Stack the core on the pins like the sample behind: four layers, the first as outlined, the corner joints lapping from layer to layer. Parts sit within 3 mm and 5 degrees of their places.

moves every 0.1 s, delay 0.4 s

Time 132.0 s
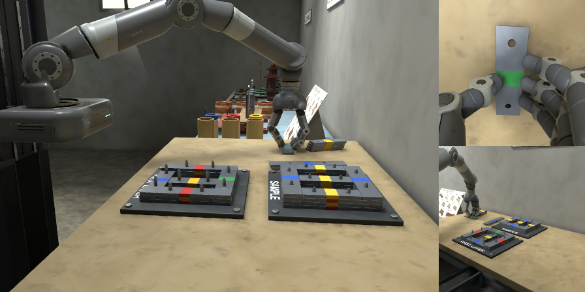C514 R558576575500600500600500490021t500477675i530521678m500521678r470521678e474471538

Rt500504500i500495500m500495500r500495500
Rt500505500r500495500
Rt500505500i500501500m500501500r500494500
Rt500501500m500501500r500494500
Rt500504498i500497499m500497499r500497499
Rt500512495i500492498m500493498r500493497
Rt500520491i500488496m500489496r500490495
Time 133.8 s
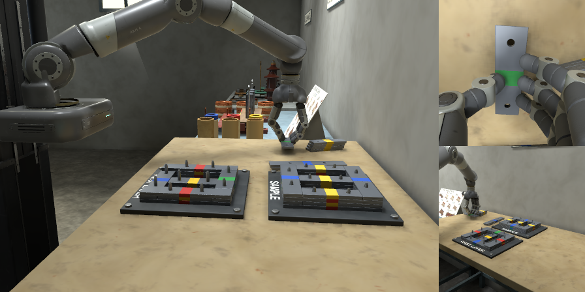C514 R557566574500600500599500488015t500479676i530518678m500518678r470517679e471465537

R466498464500532501500
R465498463500533501500
R464498463500534501500
R464498463500534501500
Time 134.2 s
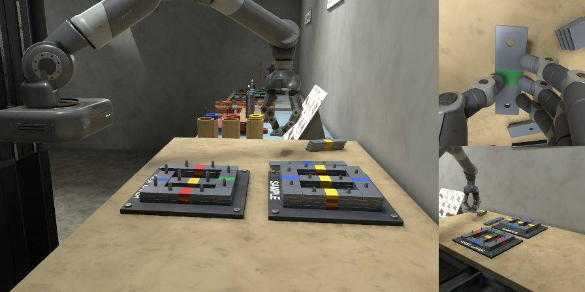C514 R547559564501600500590499456015t500479676i530518678m500518678r470517679e462449531

R464499462499534501500
R465499462499534501500
R465499463500533501500
R464498463500533501500
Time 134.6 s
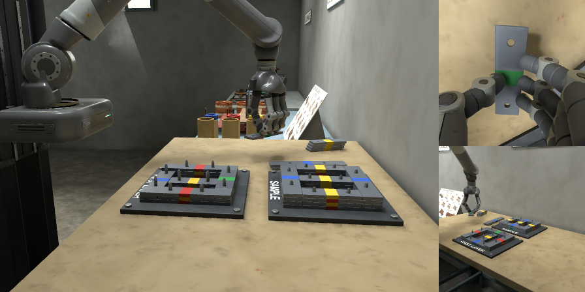C514 R531559547501600501555500417015t500479676i530518678m500518678r470517679e450436526

R464498462499534501500
R465499463499534500500
R465499463500533500500
R465499462500533501500
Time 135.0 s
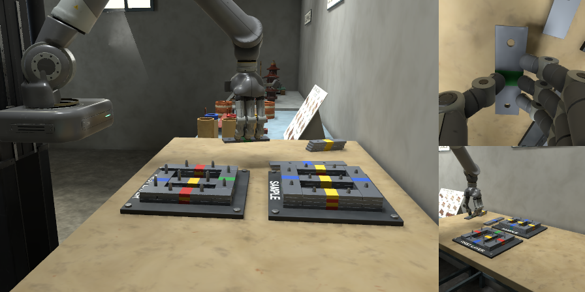C514 R515559531500600501506501400015t500479676i530518678m500518678r470517679e439427522

R465499462500534501500
R464499463500534501500
R464498463499533501500
R465498462499533501500
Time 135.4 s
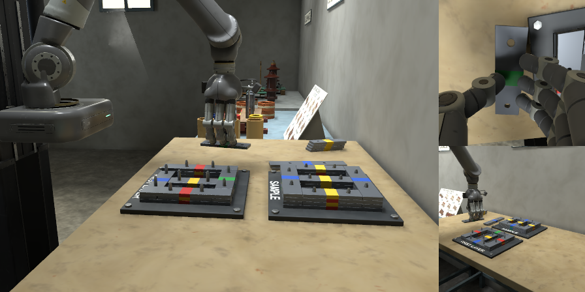C514 R499559514501600501455501411015t500479676i530518678m500518678r470517679e428420518

R465499462500534501500
R465499463500534501500
R466499464499532501500
R469499467499529501500
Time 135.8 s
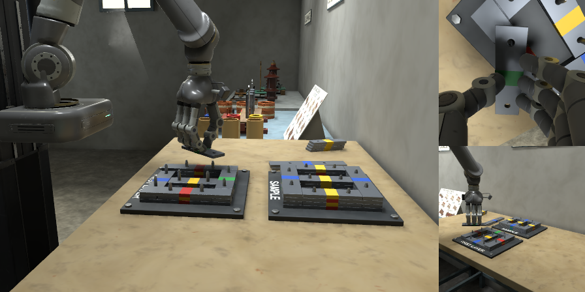C514 R483559498500600500416501445015t500479676i530518678m500518678r470517679e418416514

R475499473499524500500
R482500480499518500500
R490503488500510501500
R496505495500504501500
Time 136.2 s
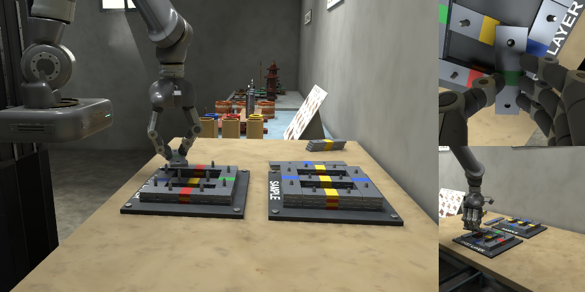C514 R467559482500600501400500493015t500479676i530518678m500518678r470517679e409414509

R499503498
hold
hold
hold
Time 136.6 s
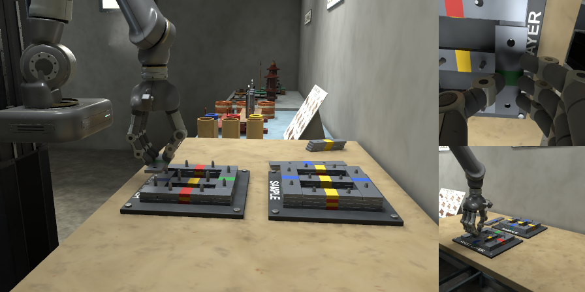C514 R462560476500600501401500511015t500479676i530518678m500518678r470517679e409414508

hold
hold
R501501500
R502503501
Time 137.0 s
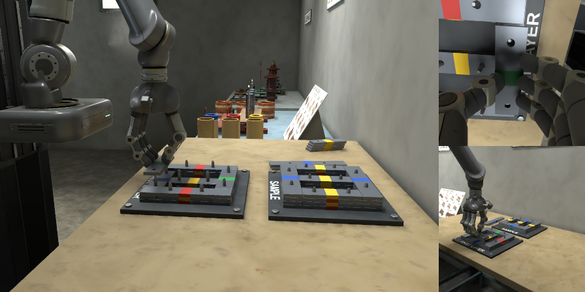C514 R462560476500600500401500511015t500479676i530518678m500518678r470517679e409414508

R502505501
R500506500
R499509500
R499510500
R499511500
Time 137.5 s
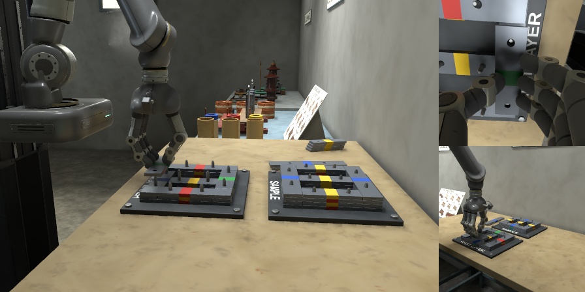C514 R462562477500600500401500511015t500479676i530518678m500518678r470517679e411414509

R499511500
R499508500
R500504500
hold
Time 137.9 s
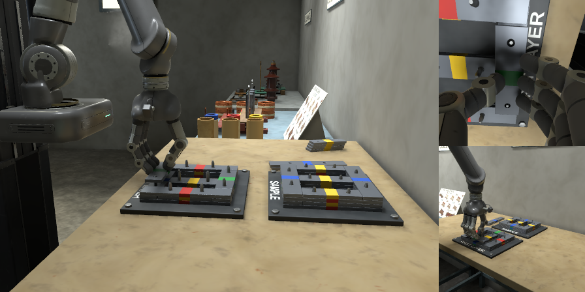C514 R462566477500600500401500511015t500479676i530518678m500518678r470517679e417416509

hold
R499502500t500522490
Rt500517493i500492497m500492497r500492497
R499501500t500506497i500498498m500498498r500499498
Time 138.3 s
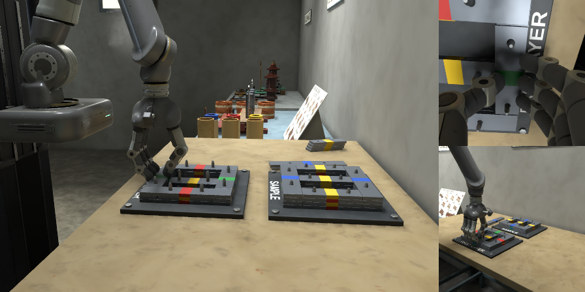C514 R462569476500600500401500511015t500479676i530518678m500518678r470517679e419417509

R500500500t500499499i500503499m500503499r500503499
R499494501t500498500i500503500m500504500r500504500
R499487501t500497500i500503500
R501480502t500498500
R505478504500498500500i500501500
R513485512500493500500
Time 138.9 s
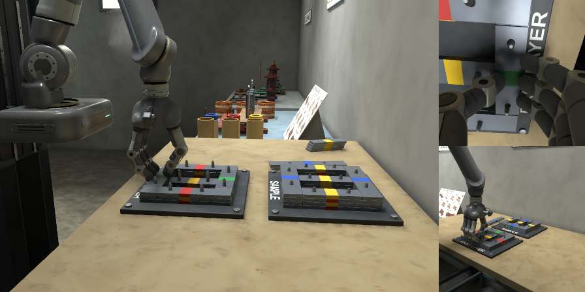C514 R462569476500600500401500511016t500479676i530519677m500519677r470519678e418416509

R522494521500489500500m500499500
R532499531500484501500
R538500539500480500500
R542500543500478500500
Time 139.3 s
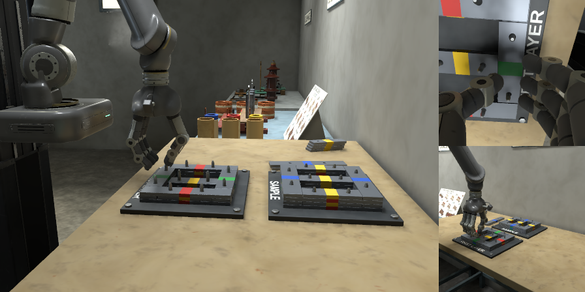C514 R463560478501600500400500508021t500477676i530521678m500521678r470521678e410414509

R543500544500477500500
R545500544501477499500
R545500544501477499500m500501500
R544500544501477499500
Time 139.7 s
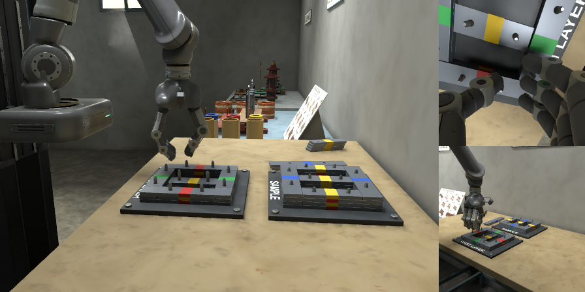C514 R478560493500600500402500482020t500477676i530521678m500521678r470521678e419417515

R544500544501477499500
R544500544500477499500
R544500544500477499500
R544500544501477500500
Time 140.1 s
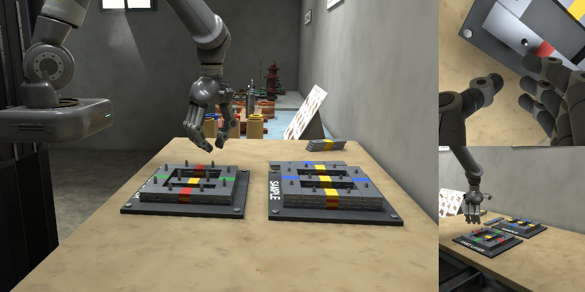C514 R498560512499600500414499448021t500477676i530521678m500521678r470521678e430422522

R544500544501477500500
R545500544501477499500
R544500544501477499500
R544500543501477499500
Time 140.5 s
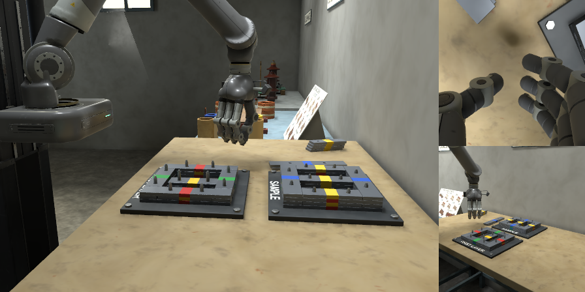C514 R518560532499600499438499422021t500477676i530521678m500521678r470521678e443431529

R544500543501477499500
R541500540501479499500
R538500537500480499500
R534500533500482499500
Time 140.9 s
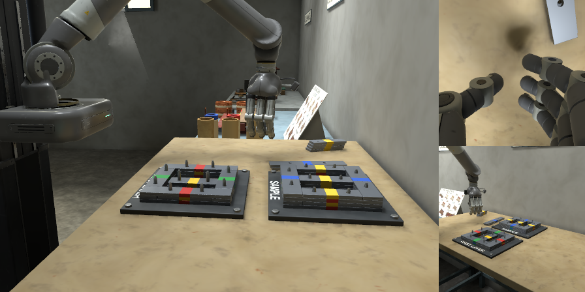C514 R538560551499600500470499405021t500477676i530521678m500521678r470521678e456444535

R530500528501485499500
R524500523501488499500
R517501516501492499500
R510502509501495499500
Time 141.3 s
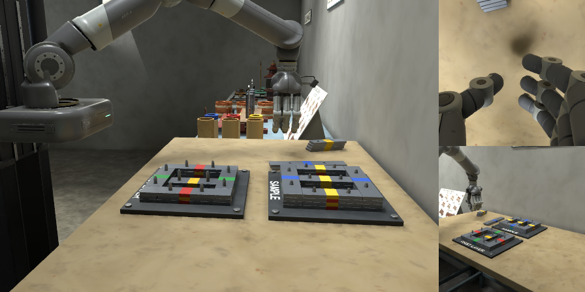C514 R556560569499600499502499400021t500477676i530521678m500521678r470521678e468463542

R504501503
hold
hold
R501500500
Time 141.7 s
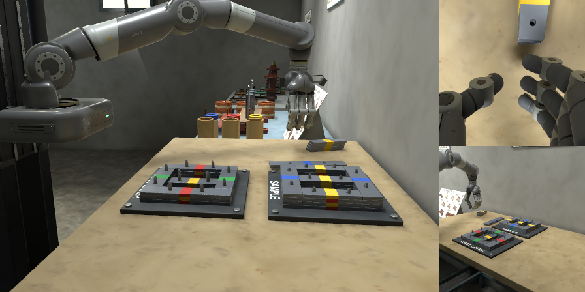C514 R566560578499600500518500402021t500477676i530521678m500521678r470521678e474479545

hold
hold
B503500500
B514500500
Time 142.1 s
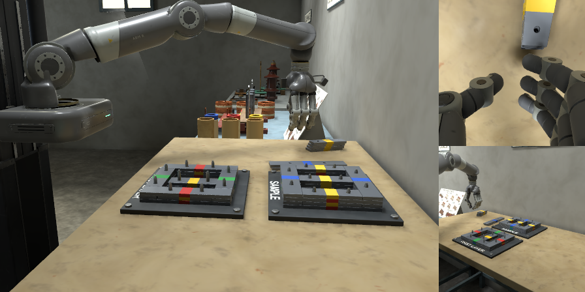C514 R566561578500600500519500402021t500477676i530521678m500521678r470521678e474479545

B529500500
B542500499
B547500498
R500500500500500500500 B543500498
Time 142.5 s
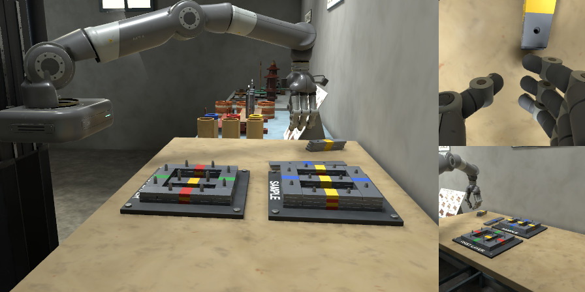C514 R567560578500600500519500402021t500477676i530521678m500521678r470521678e477479545

B531500498
B515500499
hold
hold
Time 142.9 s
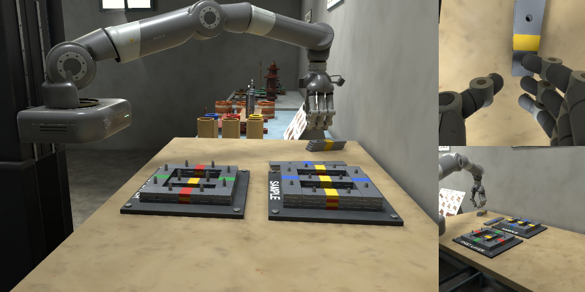C514 R585561576500600500520500402021t500477676i530521678m500521678r470521678e495479542

hold
hold
hold
hold
